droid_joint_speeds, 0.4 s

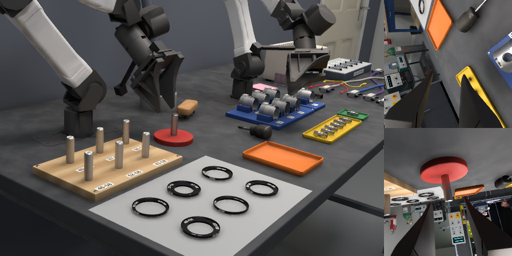R joints 82 -40 149 50 137 63, 179 -155 74, 76 14 -63, -18 98 0, 50. L joints 7 -26 146 13 58 56, 320 147 117, 55 -60 -58, -30 51 -81, 45. Camera 940 -905 378, -63 71 -31, 73 68 8

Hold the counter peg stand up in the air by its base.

[-0.45, 0.14, 0.19, -0.66, -0.17, -0.48, 0.33, 0.00, 0.00, 0.00, 0.00, 0.00, 0.00, 0.40]
